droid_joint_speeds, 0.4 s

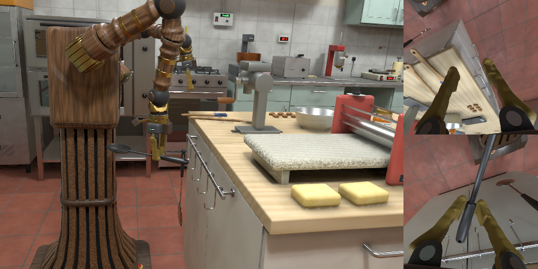R joints 129 22 0 140 42 19 -25, 275 -280 795, 1 0 -100, 55 83 1, 17. L joints 119 48 64 113 97 72 -128, 464 218 974, 18 -3 -98, 16 99 0, 46. Torso joints 365. Camera 176 -1443 1199, 20 94 -27, 98 -20 5

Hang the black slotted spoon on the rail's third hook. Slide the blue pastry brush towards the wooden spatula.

[-0.02, -0.03, 0.02, -0.01, 0.01, 0.00, 0.00, 1.00, 0.09, 0.22, -0.02, -0.10, 0.06, 0.12, -0.35, 0.54, 0.000]
